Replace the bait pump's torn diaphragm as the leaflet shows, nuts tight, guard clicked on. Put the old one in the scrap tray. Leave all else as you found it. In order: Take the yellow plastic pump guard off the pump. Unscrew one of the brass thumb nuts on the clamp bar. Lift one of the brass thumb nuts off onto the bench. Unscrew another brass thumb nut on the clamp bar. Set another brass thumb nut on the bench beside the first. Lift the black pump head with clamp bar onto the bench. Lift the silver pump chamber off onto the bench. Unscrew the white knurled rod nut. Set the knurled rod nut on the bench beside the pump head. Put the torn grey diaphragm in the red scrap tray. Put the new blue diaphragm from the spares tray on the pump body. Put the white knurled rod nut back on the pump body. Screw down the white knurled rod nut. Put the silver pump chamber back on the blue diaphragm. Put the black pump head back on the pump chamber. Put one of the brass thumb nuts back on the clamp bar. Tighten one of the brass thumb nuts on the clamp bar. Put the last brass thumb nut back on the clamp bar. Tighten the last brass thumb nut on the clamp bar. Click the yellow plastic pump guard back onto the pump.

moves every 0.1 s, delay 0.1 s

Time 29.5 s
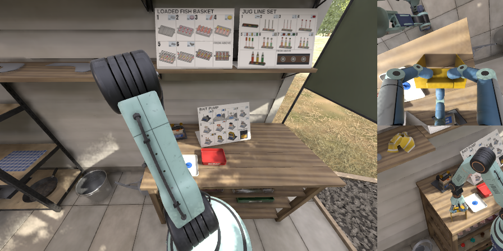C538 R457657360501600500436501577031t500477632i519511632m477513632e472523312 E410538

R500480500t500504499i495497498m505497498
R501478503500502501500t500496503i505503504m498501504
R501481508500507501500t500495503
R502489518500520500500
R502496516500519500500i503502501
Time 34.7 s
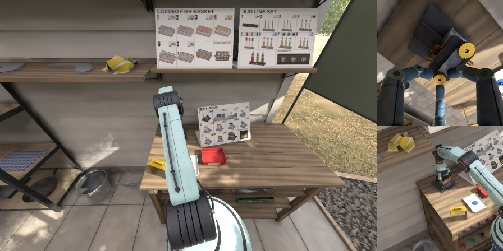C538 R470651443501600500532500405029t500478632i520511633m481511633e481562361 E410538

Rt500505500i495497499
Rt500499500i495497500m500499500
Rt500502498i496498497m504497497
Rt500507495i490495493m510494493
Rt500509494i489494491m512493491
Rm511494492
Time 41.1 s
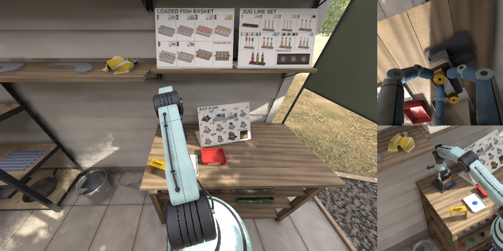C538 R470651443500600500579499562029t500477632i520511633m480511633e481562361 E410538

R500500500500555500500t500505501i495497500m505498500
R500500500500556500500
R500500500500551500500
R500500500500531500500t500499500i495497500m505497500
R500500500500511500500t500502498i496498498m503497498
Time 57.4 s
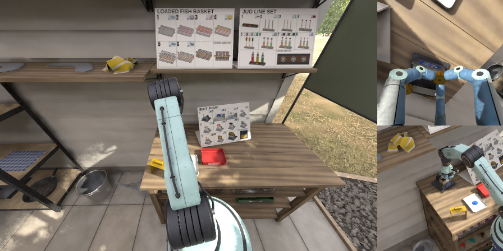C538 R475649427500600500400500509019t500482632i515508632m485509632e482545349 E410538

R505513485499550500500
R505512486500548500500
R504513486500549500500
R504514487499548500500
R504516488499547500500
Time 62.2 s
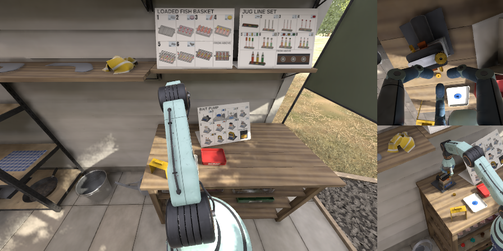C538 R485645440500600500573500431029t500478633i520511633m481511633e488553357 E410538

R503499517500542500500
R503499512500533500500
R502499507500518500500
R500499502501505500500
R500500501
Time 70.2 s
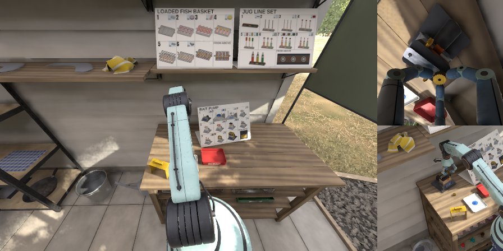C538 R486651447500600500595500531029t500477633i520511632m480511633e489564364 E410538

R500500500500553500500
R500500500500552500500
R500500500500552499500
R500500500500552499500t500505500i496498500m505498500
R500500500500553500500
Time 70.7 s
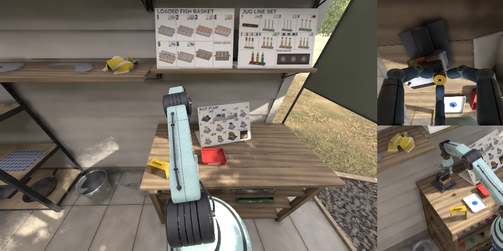C538 R486651447500600500577500437029t500477633i520511632m480511633e489563363 E410538

R500500500500548500500t500505500m505497500
R500500500500531500500t500504499i496497500m500500499
R500500500t500499499i496497500m499499499
Rt500501498i497498498m505496497
Rt500505496i492496494m510493494
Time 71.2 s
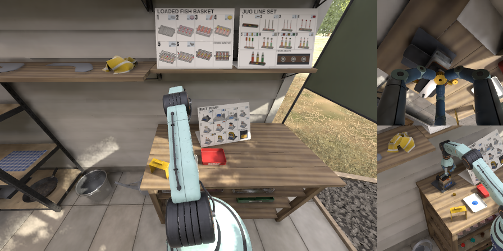C538 R486651447500600500531500405021t500481633i515509633m483511633e489563363 E410538

R500500500500496500500t500508495i490495492m513493492
R500500500500478500500t500506497i492496495m510494494
R500499500500459500500t500505498i493497496m509495495
R500499500500450500500
R500499500500447500500t500505497i492496495m510495494
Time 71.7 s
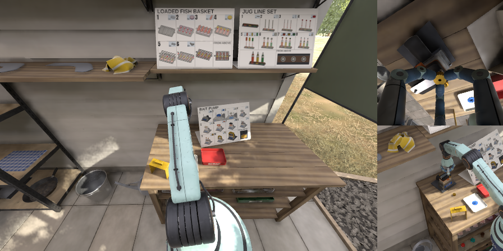C538 R486651447500600500567500425019t500482632i515508632m484509633e489563363 E410538

R500500500500446500500t500506497m511495494
R500500500500448500500i492496494m511495493
R500499500500448500500
R501499500500448501500m510496494
R501500500500448501500t500505497i492496495
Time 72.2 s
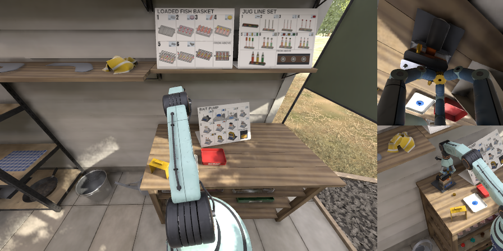C538 R486651447500600500599500516019t500482632i515508632m484509633e489563363 E410538

R501500500501448500500
R501499500501448500500
R501499500500447500500
R501500500500448500500
R501500500500448500500
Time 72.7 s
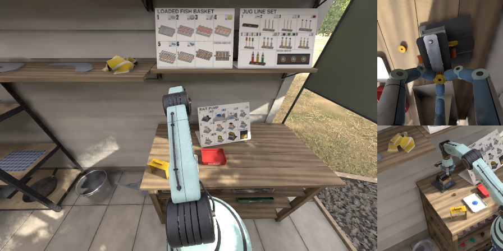C538 R486651447500600500541500591019t500482632i515508632m485509632e489563363 E410538

R501499500500447500500
R501500501500448501500
R501500501500447501500
R501500501500448500500m509496495
R501500501500448500500i491497494
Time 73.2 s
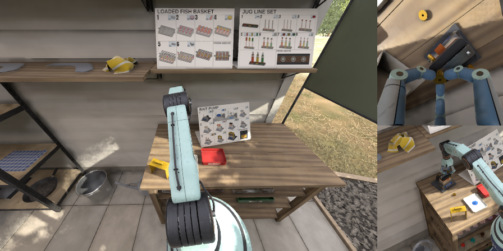C538 R486651447500600500446500584019t500482632i515508632m485509632e489563364 E410538

R501500501500448500500
R501500501501448500500
R501500501501447500500
R501500501500446500500
R501500501500447500500t500504498i493497495m507497496
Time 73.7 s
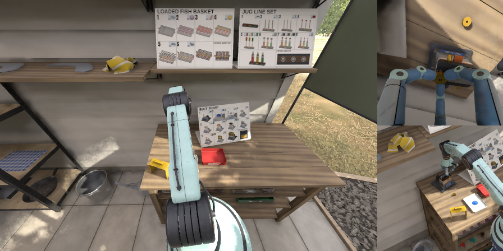C538 R486651447500600500400500501019t500483632i515509632m485509632e489563363 E410538

R500500501500449500500t500501500i497499499m502499499
R500500501500454500500t500499500i501500500m499500500
R500500501500491500500t500496500i503501500m497501500
R500500500500531500500t500496500i503501500m497502500
R500500500500548500500
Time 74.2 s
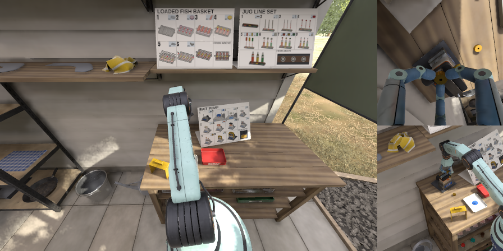C538 R486651447500600500413500450024t500480632i518510632m483510633e489563363 E410538

R500500500500552500500
R500500500500553500500t500499500m499500500
R500500500499552500500m499500500
R500500500499552500500t500499501i500501500
R500500500500553500500
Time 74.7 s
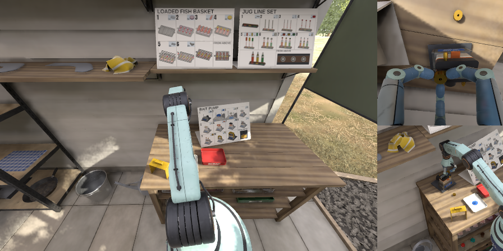C538 R486651447500600500410500544028t500478632i519510632m481511633e489563363 E410538

R500500500500552500500
R500500500500552500500i501500500
R500500500500552500500
R500500500500553500500
R500500500500552500500
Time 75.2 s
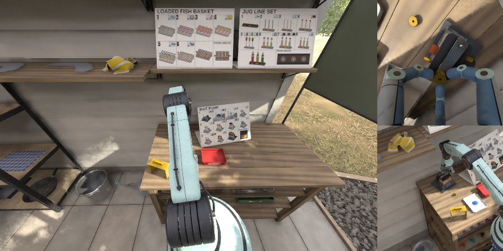C538 R486651447500600500488500599029t500477633i520511632m481511633e489563363 E410538

R500500500500553500500
R500500500500552500500
R500500500499552500500
R500500500499552500500
R501500500500552500500
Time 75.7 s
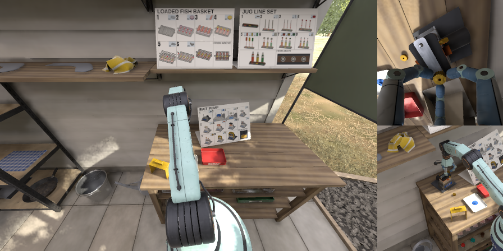C538 R486651447500600500576500565029t500477633i520511632m481511633e489563364 E410538

R500500500500552500500
R500500500500553500500
R500500500500553499500
R500500500500553499500
R500500500500552500500
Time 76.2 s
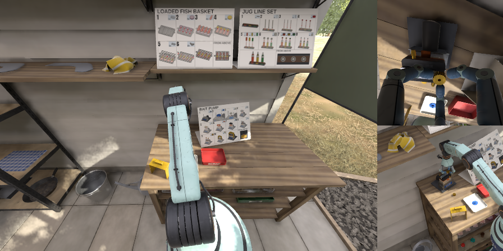C538 R486651447500600500596500472029t500477633i520511632m481511633e489563363 E410538

R500500500500552500500t500505500i496498500m504497500
R500500500500553500500
R500500500500549500500t500505500i496498500m505497500
R500500500500531500500t500504499i496498500m500500499
Rt500499499i496498500
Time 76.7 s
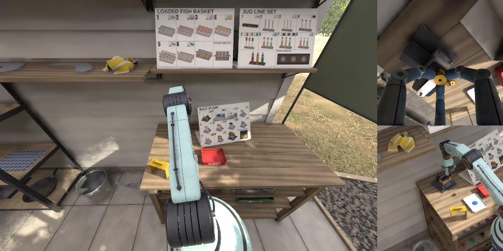C538 R486651447500600500535500406021t500482633i516509633m484510634e489563363 E410538

Rt500500499i498499499m503497498
R500500500500500500500t500502498i496498497m507495497
Rt500505497i494497495m509494495
R500500500500497500500i494497496
R500500501500478500500t500504498m507496496
R500499501500458500500
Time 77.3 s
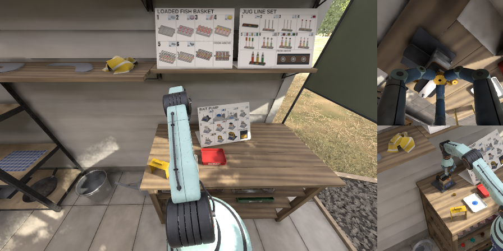C538 R486651447500600500533500406019t500482632i515508632m484509633e489563363 E410538

R500499500500449500500m508496496
R500500500500448500500t500505497i494496496m509495494
R500500500500447500500i493496496m510495494
R500499500500448500500i493496495
R500499500500447500500t500506497
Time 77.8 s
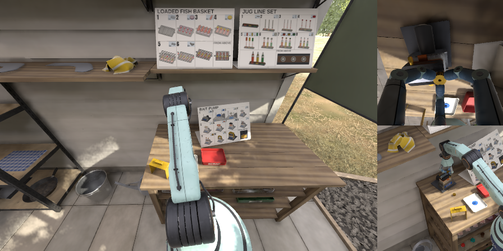C538 R486651447500600500594500467019t500482632i515508632m484509633e489563363 E410538

R500500500500448501500
R501500500500448501500
R501499500501449500500
R501499500501448500500
R501500500500447500500
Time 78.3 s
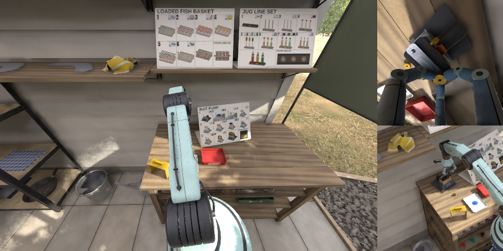C538 R486651447500600500580500561019t500482632i515508632m485509632e489563363 E410538

R501500500500447500500
R501500500500448500500
R501500500500447500500
R501500501500446500500
R501500501500448501500
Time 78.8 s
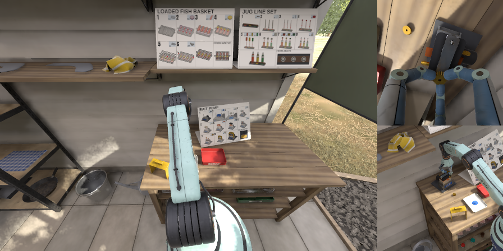C538 R486651447500600500493500600019t500482632i515508632m485509632e489563363 E410538

R501500501500447501500
R501500501500447500500
R501500501500448500500
R501500501500447500500
R501500501500447500500
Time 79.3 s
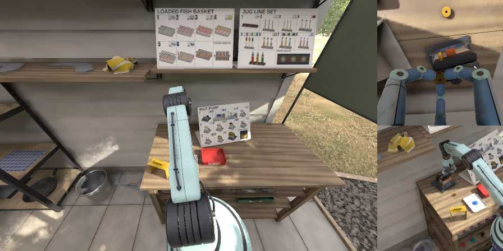C538 R486651447500600500413500549019t500482632i516508632m485510632e489563364 E410538

R501500501501448500500
R500500501500448501500t500504498i493497497m506495496
R500500501500447500500t500501499i498499499m502498499
R500500501500455500500t500499500i501500500m499500500
R500500501500491500500t500496500i503501500m498501500
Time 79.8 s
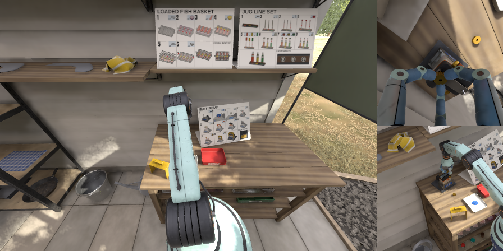C538 R486651447500600500411500454019t500483632i516509632m485510633e489563363 E410538

R500500500500530500500t500496500i503501500m497502500
R501500500500549500500
R500500500500553500500
R500500500500553500500t500499500i501501500m498500500
R500500500500553500500
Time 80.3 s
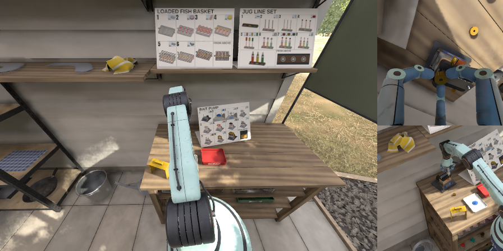C538 R486651447500600500400500495027t500478632i519510633m482512633e489563363 E410538

R500500500499552500500i500501500
R500500500499554500500i500501500
R500501500500553500500
R500500500500552500500
R500500500500553500500
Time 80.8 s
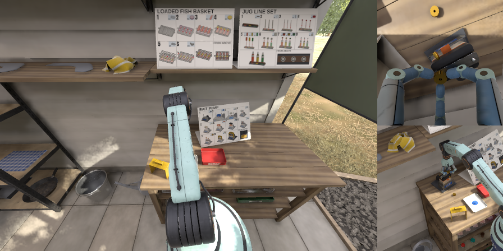C538 R486651447500600500442500582029t500478632i520511633m481512633e489563363 E410538

R500500500500552500500
R500500500500552500500
R500500500499552500500
R500500500499553500500
R500500500500552500500
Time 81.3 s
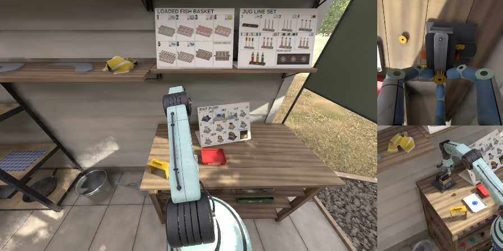C538 R486651447500600500537500593029t500478632i520511633m481512633e489563364 E410538

R500500500500553500500
R500500500500552500500
R500500500500552499500
R500500500500552499500
R500500500500553500500
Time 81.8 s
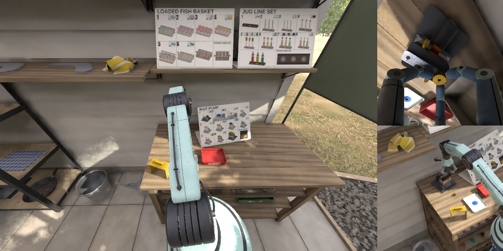C538 R486651447500600500598500521029t500478632i520511633m481512633e489563363 E410538

R500500500500552500500
R500500500500552500500
R500500500500553500500t500505501i496498500m504497500
R500500500500553500500
R500500500500549500500i496498500m505497500
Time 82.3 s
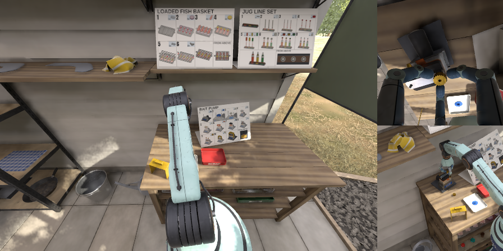C538 R486651447500600500571500429027t500478632i519511633m481511633e489563363 E410538

R500500500500531500500t500504500i496497500m500500499
Rt500499499i499500500m501499499
Rt500502498i496498498m504496497
R500500500499500500500t500504496i494497495m508494495
hold
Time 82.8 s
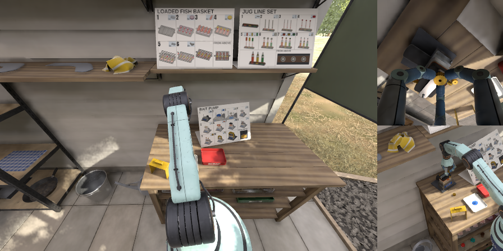C538 R486651447500600500531501405021t500482633i516509633m483510633e489563363 E410538

R500500500500500500500
R500499500
Rt500503498i495498497
R500499500500496500500
R500499500500478500500
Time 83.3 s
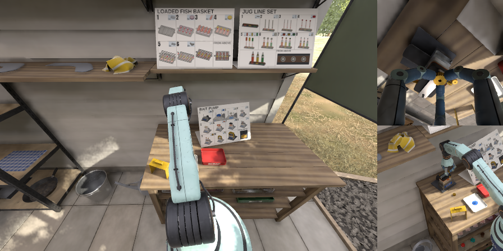C538 R486651447500600500531500405019t500482632i515508632m484510633e489563363 E410538

R500499500500458500500
R500499500501450500500
R500499500501449500500t500505498i494496496m508496495
R500499500500448500500t500506497i493496495m509495494
R500499500500446500500
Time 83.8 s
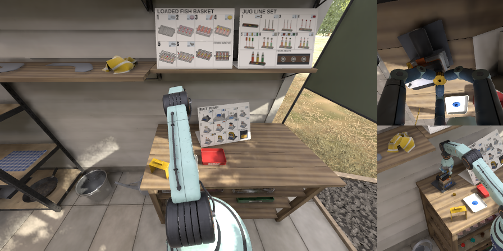C538 R486651447500600500585500448019t500482632i515508632m484509633e489563363 E410538

R500499500500448500500m509495494
R500499500500447500500
R501499500500447501500
R501499500500447501500
R501499500500448500500
